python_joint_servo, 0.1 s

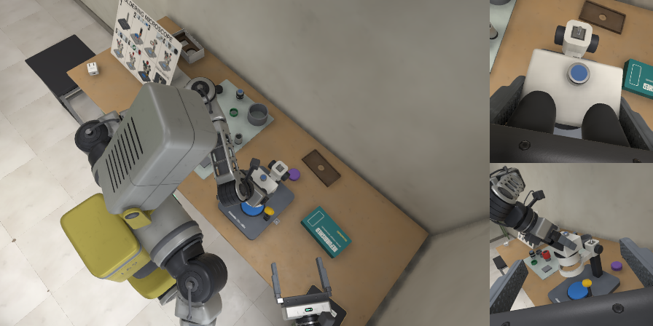R joints 122 140 -113 122 -29 73 -77, 254 -348 360, 55 83 -7, 83 -56 -1, 110. L joints 96 -9 -98 108 -119 100 121, 360 -94 258, 61 5 -79, 8 -100 0, 100. Torso joints 454. Base. Camera 45 -296 1170, 33 28 -90, 75 -65 7
right.servo_j([2.121, 2.449, -1.977, 2.128, -0.502, 1.271, -1.345])
right.gripper.move(0.110)
left.servo_j([1.675, -0.150, -1.715, 1.889, -2.082, 1.739, 2.113])
left.gripper.move(0.100)
torso.move(0.454)
base.move(0.000, 0.000, 0.000)

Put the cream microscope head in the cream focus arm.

right.servo_j([2.121, 2.451, -1.977, 2.129, -0.503, 1.272, -1.346])
left.servo_j([1.668, -0.149, -1.733, 1.905, -2.106, 1.735, 2.127])
left.gripper.move(0.090)
